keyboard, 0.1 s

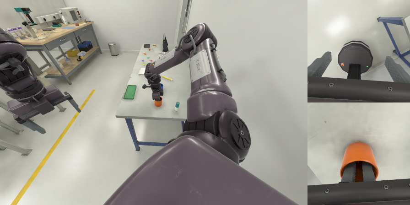R 40 578 547, 17 99 -3, 20 0 98, 13. L -346 322 217, 0 100 0, 65 0 76, 110. Camera 606, 0 73 68, 100 0 0

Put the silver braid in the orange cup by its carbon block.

R> a1 r8 w1
